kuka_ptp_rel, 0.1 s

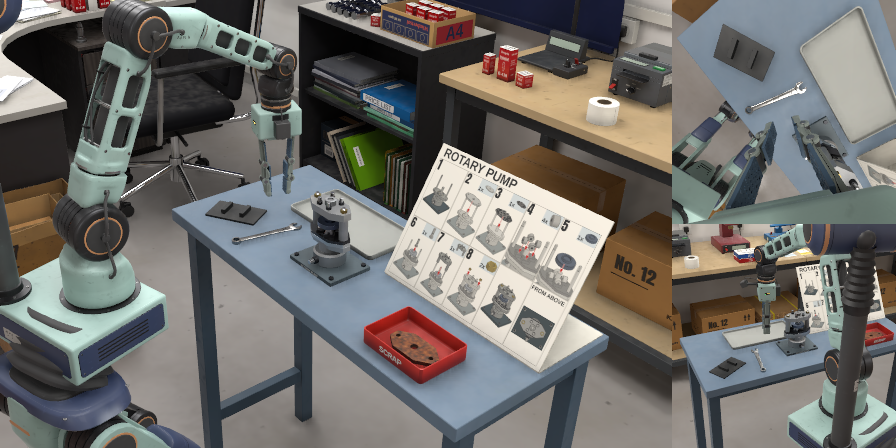R joints 15 16 9 102 -3 62 -62, 481 -56 142, 0 0 -100, 84 -54 0, 30. Torso joints 286. Base. Camera -782 -1147 981, 70 52 -49, 60 -80 2

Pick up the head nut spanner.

PTP_REL {A1 1.01, A2 0.72, A3 1.88, A4 1.02, A5 -0.93, A6 -1.75, A7 -10.64}
